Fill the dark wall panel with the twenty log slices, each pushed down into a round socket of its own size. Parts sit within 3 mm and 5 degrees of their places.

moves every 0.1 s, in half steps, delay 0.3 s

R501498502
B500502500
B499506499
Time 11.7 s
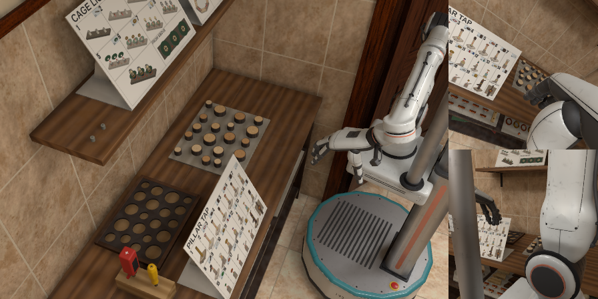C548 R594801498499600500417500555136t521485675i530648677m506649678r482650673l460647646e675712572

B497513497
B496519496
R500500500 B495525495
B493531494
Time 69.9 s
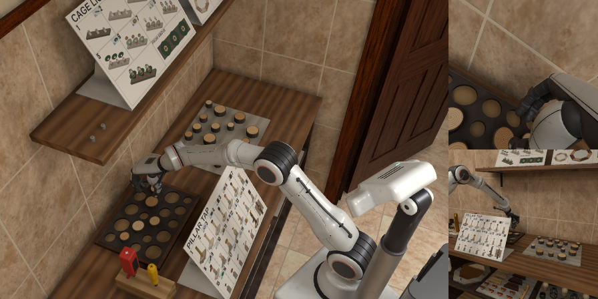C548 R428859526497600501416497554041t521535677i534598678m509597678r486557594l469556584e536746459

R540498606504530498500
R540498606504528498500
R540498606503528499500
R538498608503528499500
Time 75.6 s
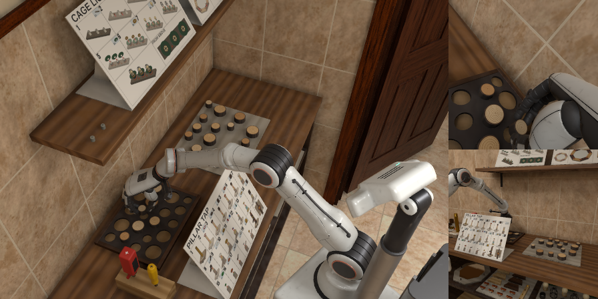C548 R422864503497600500400497503024t522543676i534587678m509589678r485560580l469559573e532748458

R504498501
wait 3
R504510501t502512497i498494498m499494498r500501499
R503522502
R503524502
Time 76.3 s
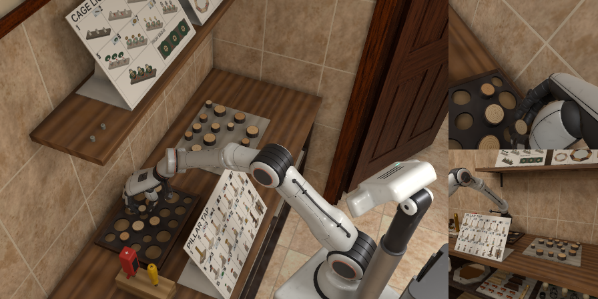C548 R422864503497600500400497503024t522543676i534587678m509589678r485560580l469559573e533748458

R502516501
R503512499
R503512499
R503512499
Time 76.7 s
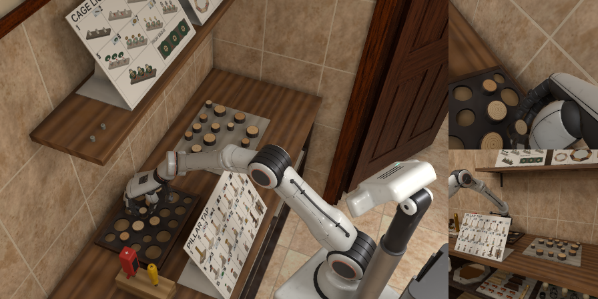C548 R422869503497600500400497503024t522542676i534587678m508588678r486561580l469559573e531751459

R503512499
R503506499
R503502499
hold
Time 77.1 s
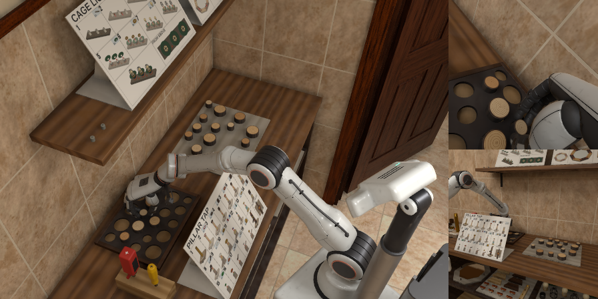C548 R422872503497600500400497503024t522542676i534587678m508588678r486561580l469559573e531752459

hold
Rt500506499i499497499m500498499
R503500499t499500500i500499500m500499500
R503498499t500499500i500501500m500501500
Rt500498500i500502500m500502500
R503496499t500498500i500503500m500503500
R503490499t500497500i500503500m500503500
R503468499t500493500i500508500m500507500r500499502l500499502
R505448503499502502500t500496500r500497509l501497508
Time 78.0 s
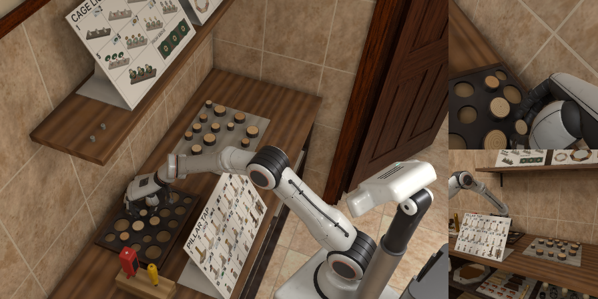C548 R422872503497600500400497503028t522541676i534589678m508590678r486561580l469559573e530752460

R518444519497506501500r500499507l500499506
R535456538498512499500r500499504l500499503
R554470560498518499500t499500500r500500503l500500502
R567482576498520499500m501500500
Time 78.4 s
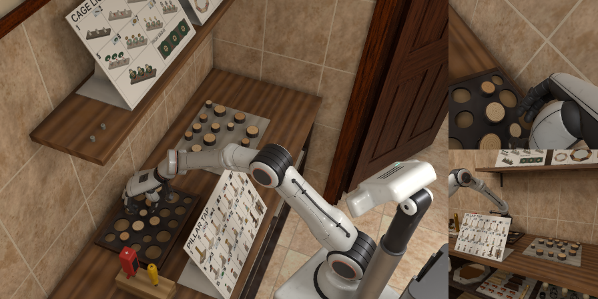C548 R423864504496600500400496504041t522535676i534597678m508597678r486558585l469557577e532749459

R573490585497522501500r500500503l501500502
R576496585497522501500r500500503l501500502
R574498583498522499500r500500503l501500502
R576498585498522499500l500500502
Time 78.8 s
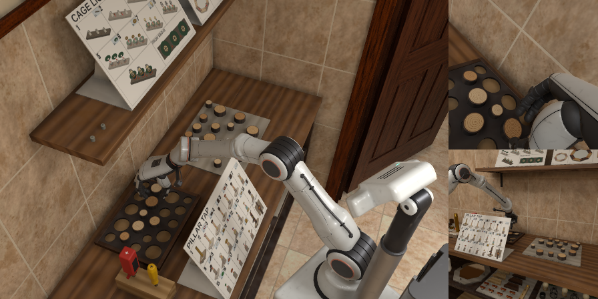C548 R435859518496600499402496518041t521535676i534598678m509598678r486558589l469556580e539744461

R577498583500520500500r500499502l500500502
R577500583500520500500
R578500581498520499500l501499501
R576498580498520499500l501499501
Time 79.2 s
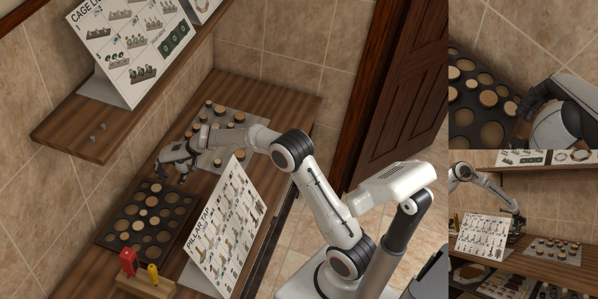C548 R451859536495600497406496534041t521535676i534598678m509598678r486558592l469556583e546742466

R579498580500520500500
R580498578500520500500
R581498576500518500500
R582498575500518500500
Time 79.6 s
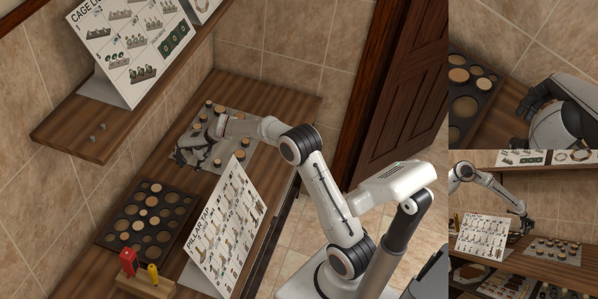C548 R467859554494600497412496548041t521535676i534598678m509598678r486557594l470555584e553742472

R585498574500518500500
R586498572500516500500
R589498569500516500500
R591500566500516500500
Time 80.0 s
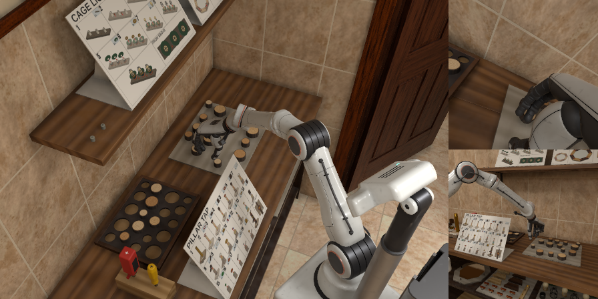C548 R487859573493600496421496561041t521535676i534598678m509598678r486557594l470555585e562744480

R590500563500514500500
R591502559500512500500
R585508552500512500500
R576514544500510500500
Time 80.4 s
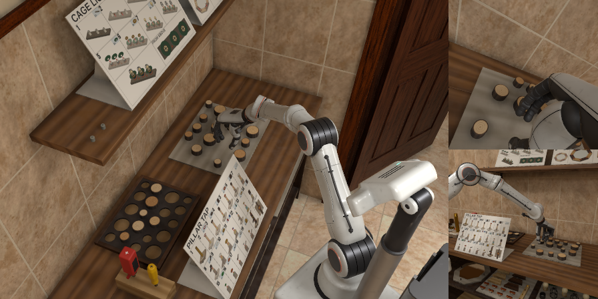C548 R507859588492600496428497570041t521535676i534598678m509598678r486557594l470555585e569747485

R553524528500506500500
R530524516503504499500
R513516506
R504504501501502498500
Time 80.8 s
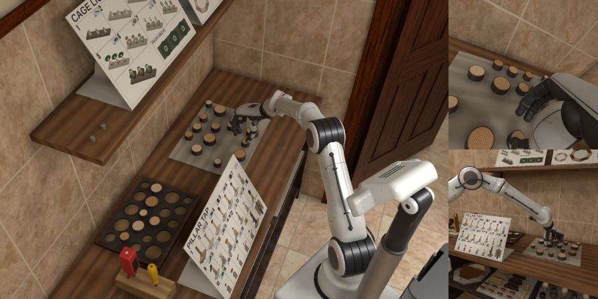C548 R522862598491599496433497574041t521535676i534598678m509598678r486557594l470555585e575750489

hold
hold
hold
hold
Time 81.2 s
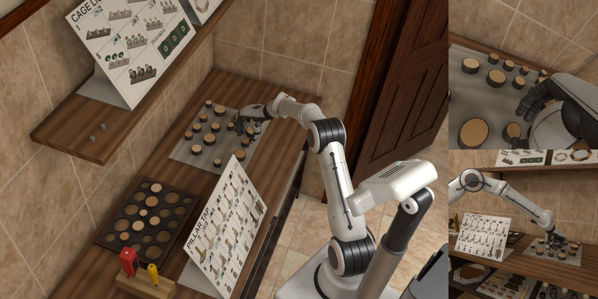C548 R524865599491600496435497576041t521535676i534598678m509598678r486557594l470555585e576753491

R498496496
hold
hold
hold
R499522497t500505500i500495500m500495500
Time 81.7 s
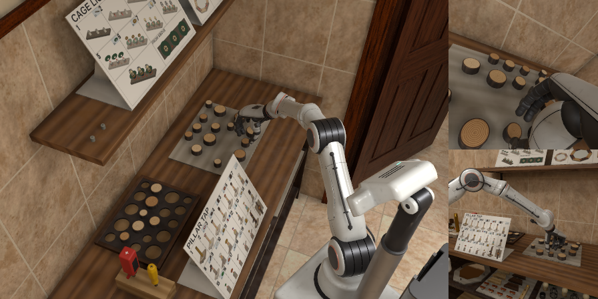C548 R524865599491600496435497576041t521535676i534598678m509598678r486557594l470555585e576752491

R501542496
R501536496i500495500m500495500
R499510497t500504500i500495500m500495500
Rt500499500i500495500m499500500
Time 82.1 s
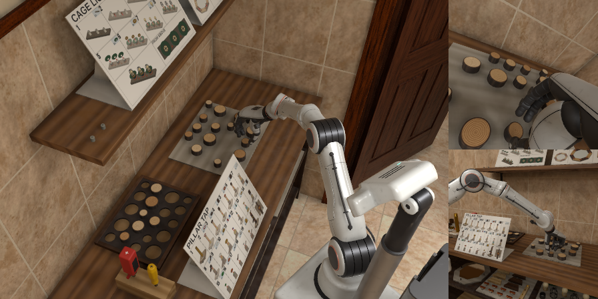C548 R524868599491600496435497576037t521537676i534595678m509595678r486557594l470555585e576753492

R499500497t500501500i500499500m500499500
Rt501507498i499498499m500498499r500500498l500500498
Rt501513497i499497498m500495498r500500496l501500496
R501494498t501510498i499497499m500496499r500500496l501501496
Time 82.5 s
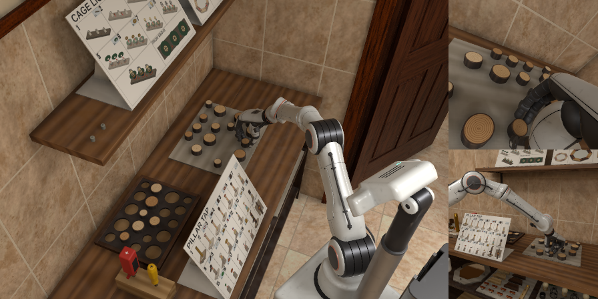C548 R524871599491600496435497576033t521538677i534591678m509592678r486557594l470555585e575755493

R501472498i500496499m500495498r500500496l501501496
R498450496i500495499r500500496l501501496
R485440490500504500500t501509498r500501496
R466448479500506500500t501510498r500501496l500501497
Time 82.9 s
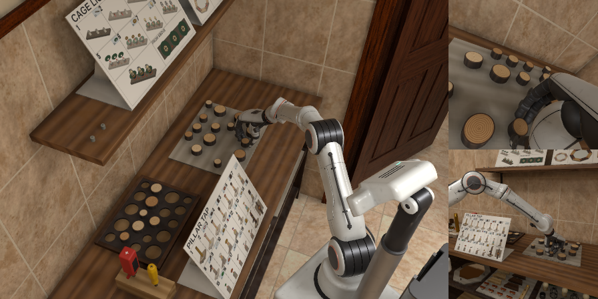C548 R524871599491600496435497576030t521540676i533592678m509592678r486557590l470556581e575755493

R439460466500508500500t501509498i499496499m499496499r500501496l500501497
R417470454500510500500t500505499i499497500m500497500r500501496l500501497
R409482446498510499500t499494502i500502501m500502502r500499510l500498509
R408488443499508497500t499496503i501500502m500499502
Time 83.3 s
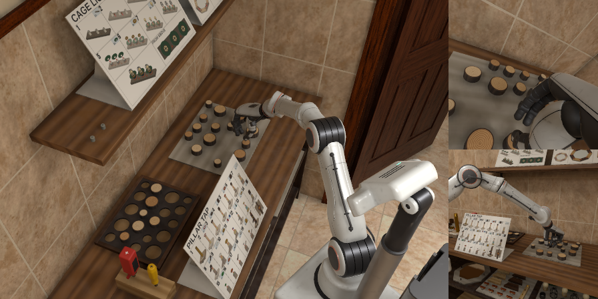C548 R519859596490600497437496578017t522549675i534587677m509587676r486558585l470557576e574749488

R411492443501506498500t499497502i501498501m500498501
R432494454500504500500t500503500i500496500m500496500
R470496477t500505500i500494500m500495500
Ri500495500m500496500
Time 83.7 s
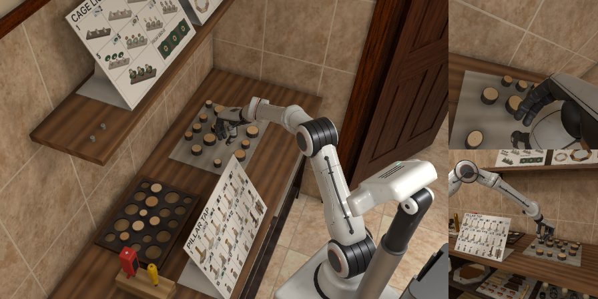C548 R496856583491600498443497582018t522547677i534586678m509586678r486557594l470555584e564742479

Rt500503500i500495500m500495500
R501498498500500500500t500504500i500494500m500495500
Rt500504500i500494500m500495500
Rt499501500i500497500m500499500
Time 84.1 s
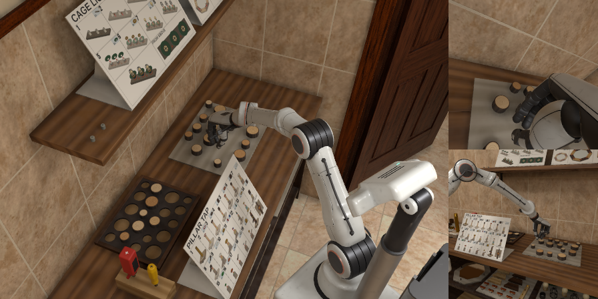C548 R492856581491600498444497583008t522551677i534580678m509581678r486557594l470555585e562742478

R516500506t499493500i500511500m500509500
R535502516t500487500i499510498m500515500
R557504526500498500500t500483500i499517500m500519500
R573504535t500484500i500517500m500516500
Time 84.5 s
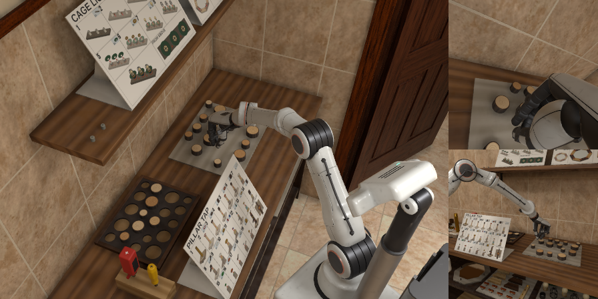C548 R492856581491600498444497583000t522554677i534575678m509577678r486557594l470555585e562742477

R581506540501498503500t500490500
R583510541501496503500
R578514538
R568520531
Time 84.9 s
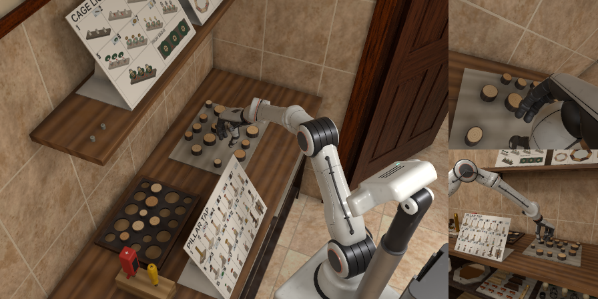C548 R505857587491600498443497582040t521536677i533596678m509598678r486557594l470555585e567742480

R550526522
R530528513500498500500
R514522504
R504506501
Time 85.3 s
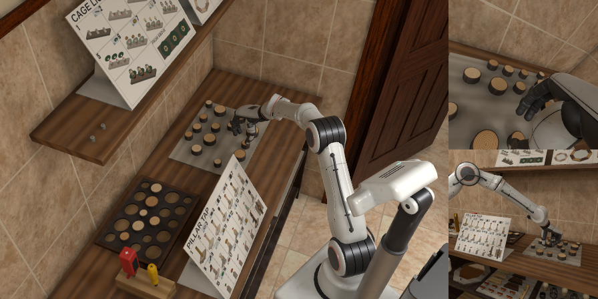C548 R521861595490599497442497581046t521533677i534600678m509600678r486557594l470555585e574746486

hold
hold
R499502497t500502500
R499520497t500506500i500495500m500495500
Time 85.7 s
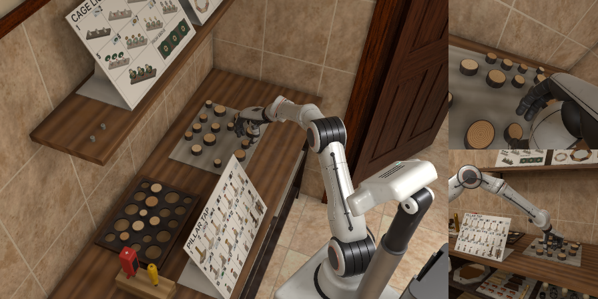C548 R524865597490599497441497581046t521533677i534600678m509600678r486557594l470555585e575749489

R501536498
R501530498t500505500i500495500
R501514498t500504500i500495500m500495500
Rt500504500i500495500
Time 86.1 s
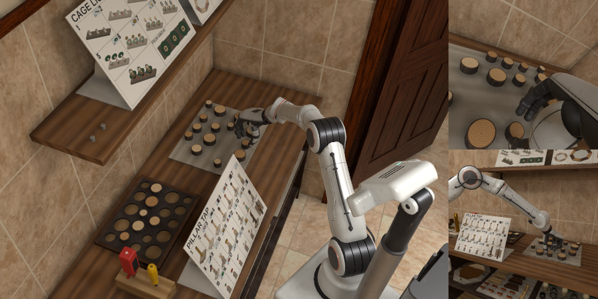C548 R524869597491600497441497581038t521538677i534596678m509597678r486557594l470555585e575751490

R499498497t499500500i500499500m500495500
Rt500503499i500499499m500500499r499500499
Rt501508498i499497499m500498499r499501497l501500497
R501494498t501512497i499495499m500497498r500500496l501501496
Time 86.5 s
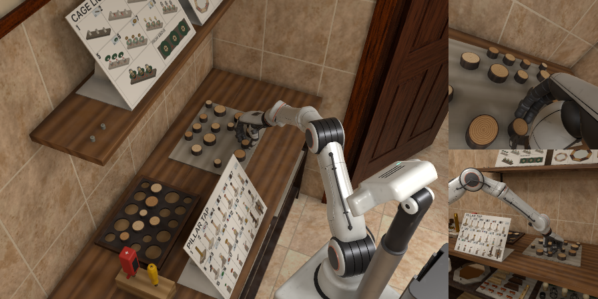C548 R524871597491600497441497581032t521540677i534592678m509593678r486557594l470555585e575752491

R501472498r500500496
R498448496i499494499m500495499r500500496l501501496
R482440488500504500500t501510498r500500496
R460448478500506500500t501511497m500494498r500501496l501501497
R431460463501506498500i499494498r500501496l500501497
